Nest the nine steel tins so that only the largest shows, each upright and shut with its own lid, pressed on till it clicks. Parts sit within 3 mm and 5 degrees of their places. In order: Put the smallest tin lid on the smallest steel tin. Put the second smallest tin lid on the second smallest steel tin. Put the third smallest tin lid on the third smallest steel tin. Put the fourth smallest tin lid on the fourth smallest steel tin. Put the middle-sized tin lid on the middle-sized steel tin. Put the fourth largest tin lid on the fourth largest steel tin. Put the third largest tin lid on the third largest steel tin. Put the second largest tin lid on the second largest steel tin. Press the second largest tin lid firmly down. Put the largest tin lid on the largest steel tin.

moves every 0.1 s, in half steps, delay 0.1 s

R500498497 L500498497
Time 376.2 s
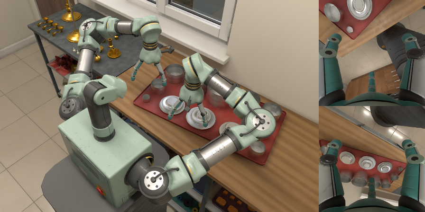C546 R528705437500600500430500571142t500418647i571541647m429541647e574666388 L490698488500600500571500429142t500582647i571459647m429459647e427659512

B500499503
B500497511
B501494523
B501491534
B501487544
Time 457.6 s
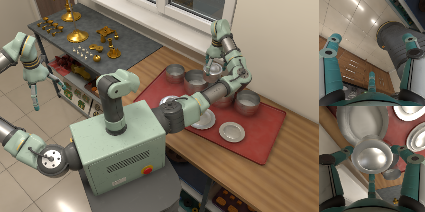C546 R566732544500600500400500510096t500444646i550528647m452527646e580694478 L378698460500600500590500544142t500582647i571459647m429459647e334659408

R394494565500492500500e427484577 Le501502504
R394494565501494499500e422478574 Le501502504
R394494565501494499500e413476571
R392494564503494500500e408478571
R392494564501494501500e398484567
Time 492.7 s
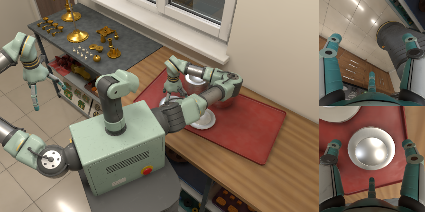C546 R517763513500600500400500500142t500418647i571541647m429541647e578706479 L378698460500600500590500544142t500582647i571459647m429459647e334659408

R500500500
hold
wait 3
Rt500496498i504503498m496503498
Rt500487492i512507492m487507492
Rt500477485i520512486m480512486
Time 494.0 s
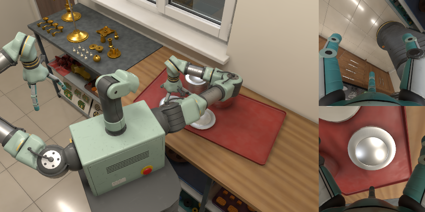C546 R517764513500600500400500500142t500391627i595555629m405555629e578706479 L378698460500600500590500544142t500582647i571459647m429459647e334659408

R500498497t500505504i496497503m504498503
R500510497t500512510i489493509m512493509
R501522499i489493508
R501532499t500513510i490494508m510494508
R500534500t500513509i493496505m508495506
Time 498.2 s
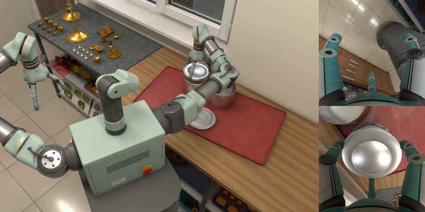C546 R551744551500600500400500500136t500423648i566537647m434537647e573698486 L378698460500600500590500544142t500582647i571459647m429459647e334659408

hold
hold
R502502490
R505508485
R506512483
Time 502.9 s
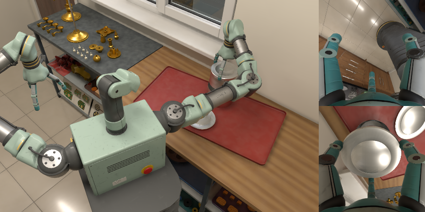C546 R583725530500600500400500500136t500422647i566535647m434535647e590690463 L378698460500600500590500544142t500582647i571459647m429459647e334659408

R499490496
R500498492
R502508484
R502514482
R500520486
R500540492
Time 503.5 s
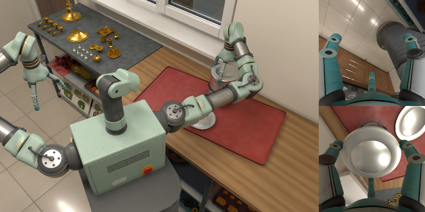C546 R584729528500600500400500500136t500422647i566535647m434535647e591692461 L378698460500600500590500544142t500582647i571459647m429459647e334659408

R499562496t500529504m535477502
R499568496
R497560497
R497540497
R499526496
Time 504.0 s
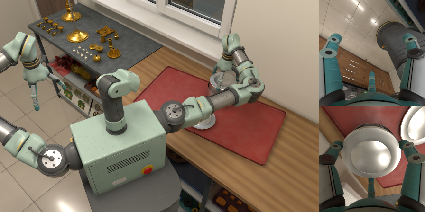C546 R584743528500600500400500500136t500422647i566535647m434535647e592694458 L378698460500600500590500544142t500582647i571459647m429459647e334659408

R497514494
R499510496
R499502496
hold
hold
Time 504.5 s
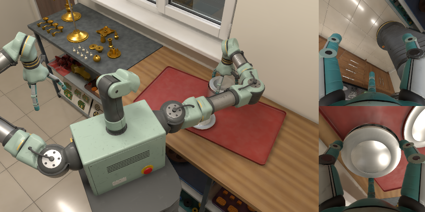C546 R584749528500600500400500500136t500422647i566535647m434535647e593695457 L378698460500600500590500544142t500582647i571459647m429459647e334659408

hold
hold
hold
R496488496
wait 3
R500494497t500522504i473482503m526483503
R500496497t500507502i491494502m509494502
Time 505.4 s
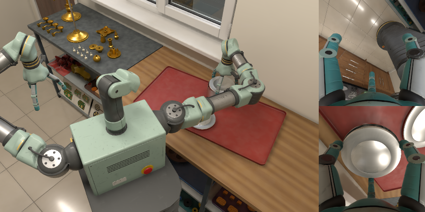C546 R584749527500600500400500500136t500422647i566535647m434535647e593695457 L378698460500600500590500544142t500582647i571459647m429459647e334659408

Rt500499500i501500500m499500500
R500490497t500498500i502501500m498501500
Rt500495499i503503500m496503500
R502496496t500489496i510508496m489508496
R497484494t500487493i512510493m488510493
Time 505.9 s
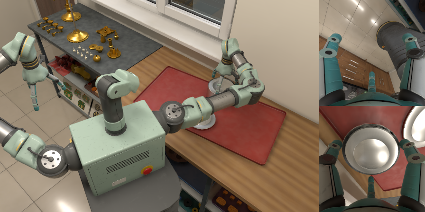C546 R584748527500600501400500500142t500417646i570537647m430538647e593695457 L378698459500600500590500544142t500582647i571459647m429459647e334659408

R492472486t500489494e500504497
R475468465e506512483
R458478444t500498499e512518469
R441494424t500501500m499501499e515524458
R434510413i500501500
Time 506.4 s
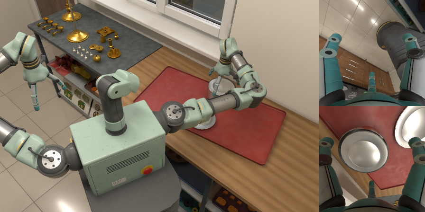C546 R577744519500600501400500500142t500406640i580545640m420546641e595698452 L378698460500600500590500544142t500582647i571459647m429459647e334659408

R430522409
R430528409
R430532409
R433538412
R437548419e502534468
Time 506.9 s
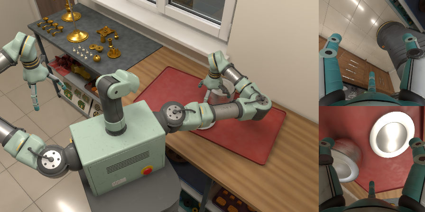C546 R562751499501600501400501500142t500407640i580546640m420546640e598703440 L378698460500600500590500544142t500582647i571459647m429459647e334659408

R447554429
R462554451
R478546471
R489528486
R496512493
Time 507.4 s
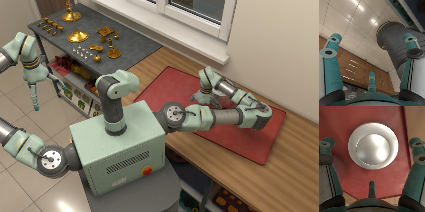C546 R554763489500600500400500500142t500407640i580546640m420546640e598709435 L378698460500600500590500544142t500582647i571459647m429459647e334659408

hold
hold
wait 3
R501498499
hold
R501498499
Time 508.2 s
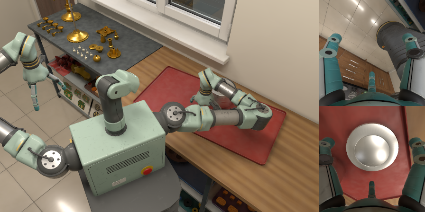C546 R554763489500600500400500500142t500407640i580546640m420546640e598709435 L378698460500600500590500544142t500582647i571459647m429459647e334659408

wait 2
R499494499t500505503i496497503m504498503
R499488499
R499484499i496498503
R500482500t500503502i496498503m504498503
R501480501i496498503m504498503
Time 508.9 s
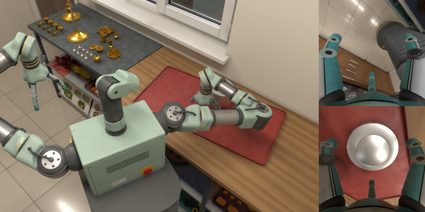C546 R554762489500600500400500500142t500412643i576544643m424544643e598708435 L378698460500600500590500544142t500582647i571459647m429459647e334659408

R504476504t500502502i495497503m504498503
R507476507t500503502i495497502m505497502
R511476512t500504502i495497501m506497501
R512476516t500505502m505497501
R514474517t500505501i495497500m505497500
